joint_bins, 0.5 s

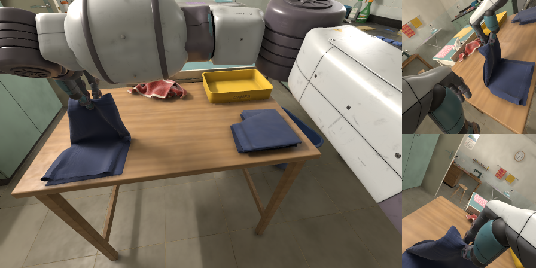R joints 133 7 -91 96 47 -89 90, 778 229 182, 22 0 -97, 97 0 22, 0, tips 21 38 153, 29 59 154, 5 58 153. L joints 92 80 -41 102 98 -71 -16, 697 490 177, 0 0 -100, -82 58 0, 59, tips 21 -19 153, 30 -98 155, 6 -98 155. Torso joints 288. Base. Head -10 42. Camera 258 -14 464, 73 -13 -67, -17 -99 0

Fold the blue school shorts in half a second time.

128 127 122 163 113 106 157 0 128 128 128 128 128 128 128 128 128 128 128 128 128 128 128 128 128 128 128 128 128 128 128 128 128 128 127 128 128 128 128 128
